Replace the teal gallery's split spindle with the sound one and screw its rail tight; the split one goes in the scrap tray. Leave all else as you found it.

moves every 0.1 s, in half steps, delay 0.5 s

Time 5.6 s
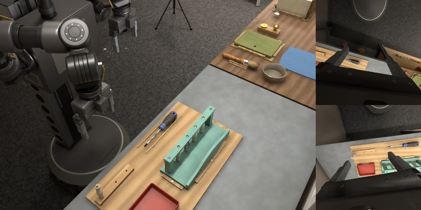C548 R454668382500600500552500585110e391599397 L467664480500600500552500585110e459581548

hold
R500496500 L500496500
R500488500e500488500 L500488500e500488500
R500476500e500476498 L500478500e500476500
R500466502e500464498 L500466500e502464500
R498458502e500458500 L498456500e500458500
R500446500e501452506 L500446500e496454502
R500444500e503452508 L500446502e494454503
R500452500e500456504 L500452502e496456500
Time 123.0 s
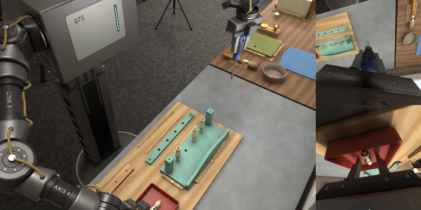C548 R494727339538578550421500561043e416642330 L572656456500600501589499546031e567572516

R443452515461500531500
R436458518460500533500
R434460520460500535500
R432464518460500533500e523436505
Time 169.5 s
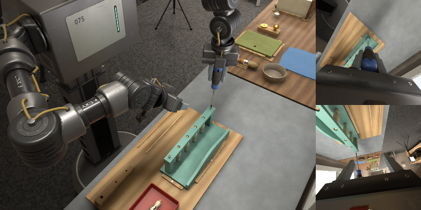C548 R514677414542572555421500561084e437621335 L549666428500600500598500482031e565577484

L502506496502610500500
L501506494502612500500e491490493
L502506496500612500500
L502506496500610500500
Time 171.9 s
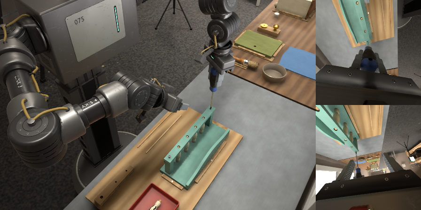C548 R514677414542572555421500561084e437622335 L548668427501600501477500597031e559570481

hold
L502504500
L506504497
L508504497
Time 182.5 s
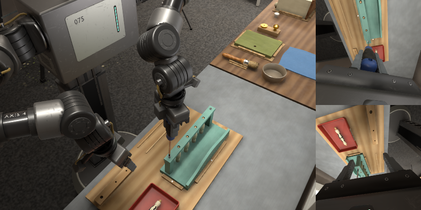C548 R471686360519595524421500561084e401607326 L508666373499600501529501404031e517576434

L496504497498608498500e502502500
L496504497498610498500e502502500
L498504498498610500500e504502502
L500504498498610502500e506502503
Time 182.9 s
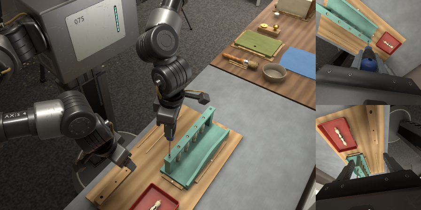C548 R471685360519595524421500561084e401607326 L508666373500600501452501412031e517576434

L500504500498610502500e504500502
L500504500498610502500e504498502
L496504500498608500500e504500500
L496504500498608500500e504502498
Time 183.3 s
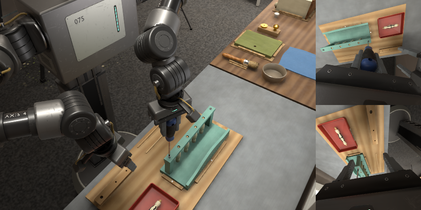C548 R471686360519595524421500561084e401607326 L507667373501600501404501472031e516576434

L496504500500610500500e502500500
L500504500500612502500e502500502
L500504500500610502500e504502502
L500504500500610502500e506504501
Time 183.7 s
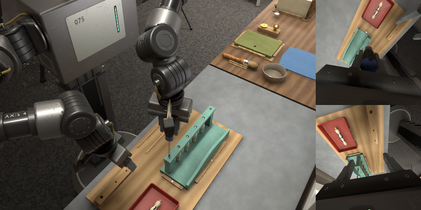C548 R472685360519595524421500561084e401607326 L507667373500600500412500548031e517576434

L498504504498610500500
L498504504498586500500e500494504
L498504500500544500500
hold
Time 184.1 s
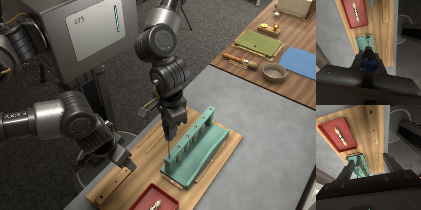C548 R471686360519595524421500561084e401607326 L507667373500600500472500596031e517576434

hold
hold
L500496500
L500488500500492502500
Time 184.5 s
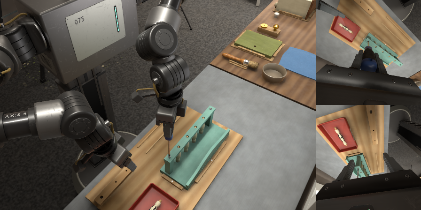C548 R471686360519595524421500561084e401607326 L507667374501600499528500596031e517574435

L500488500500456502500
L500494498500416500500
L500498498500394500500
L500500498500390500500
L500500498500390500500
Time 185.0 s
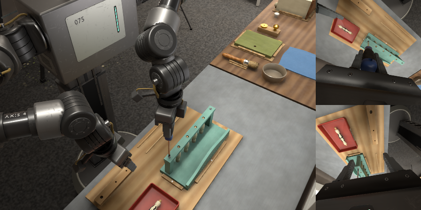C548 R472686360519595524421500561084e401607326 L507667373501600500531500595031e516574435

L500500500500390500500
L502498500500392500500
L502500500500390500500e505512495
L502500500500390500500e498500496
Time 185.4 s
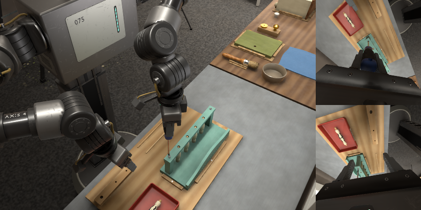C548 R471686360519595524421500561084e401607326 L507665373500600500480500598031e518577434

L502500500500390500500e498500498
L500500500500390500500e500502498
L502500500500390500500e498498500
L502498502500392500500e498496500
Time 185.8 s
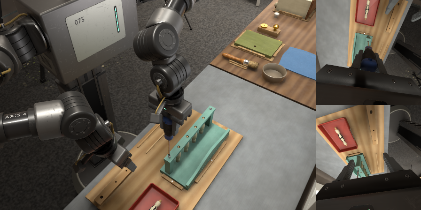C548 R472686360519595524421500561084e401607326 L507665373500600500416500554031e522582433

L502498502500390500500e502502500
L502498502500390500500e502502500
L500500502500390500500e502500502
L500500504500392500500e502498502
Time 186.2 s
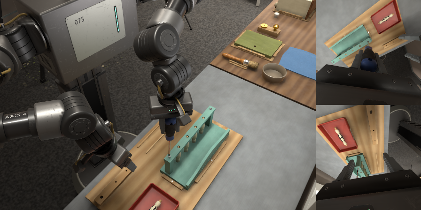C548 R471686360519595524421500561084e401607326 L508665372500600500403500477031e522583433

L500498504500390500500e502498502
L500498504500388500500e500496502
L500500502500390500500e502500502
L502500504500390502500e504502500
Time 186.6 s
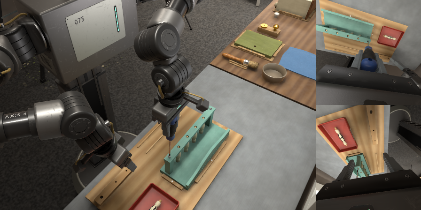C548 R472686360519595524421500561084e401607326 L508665373500600500449500414031e522583433

L502500502500390502500e502498502
L498498502500390500500e500496502
L496498502500398500500e500500500
L496500502500436500500
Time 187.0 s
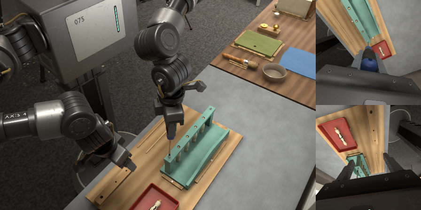C548 R472686360519595524421500561084e401607326 L508665373500600500526500403031e522582433

L500500502500474500500
hold
hold
hold
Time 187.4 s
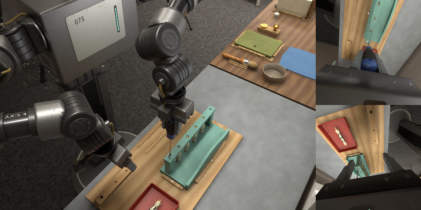C548 R472686360519595525421500561084e401607326 L508665373500600500588500452031e523582433

L498502502
L498508500
L500514500500506500500
L502510500500544500500
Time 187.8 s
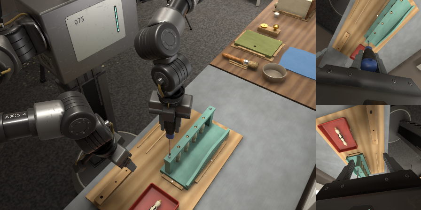C548 R472686360519595524421500561084e401607326 L508665374500600500598500479031e523583433

L504506500500584500500
L504506500500606500500e484476504
L502506498500610498500
L502506498500612498500
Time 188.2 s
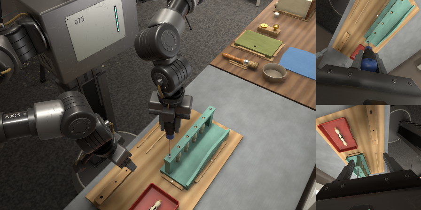C548 R471686360519595524421500561084e401607326 L508666374500600500598500479031e523583433

L502506496500612498500
L502506496500612498500
L502504498498612498500e488492497
L500504496498612498500e500504498
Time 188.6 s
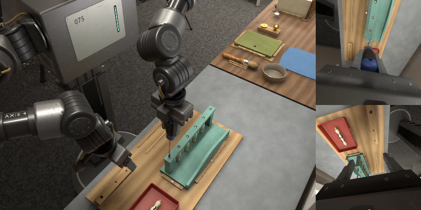C548 R471685360519595524421500561084e401607326 L508667374499600500569501428031e522581434

L500504496498612498500e500506496
L498504496498612498500e498502498
L500504496498610500500e500500500
L500504496498610500500e502502500
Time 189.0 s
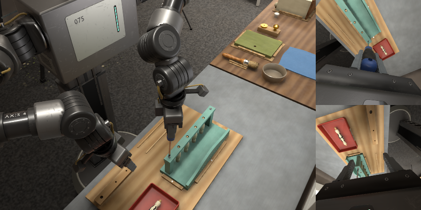C548 R471686360519595524421500561084e401607326 L508667373499600501485500401031e518576434

L498504496498612500500e500500500
L498504498498612500500e502500500
L496504498498612500500e504500502
L496504500498612500500e506502501
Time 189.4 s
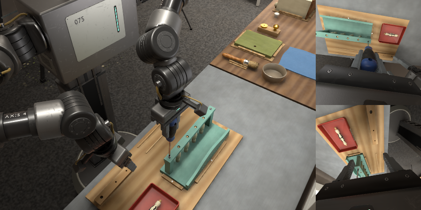C548 R472686360519595524421500561084e401607326 L508667373500600501425501434031e517577434

L496504500498612500500e504502502
L496504502498612500500e504500502
L500504498500610502500e502498504
L500504500500612502500e504500502
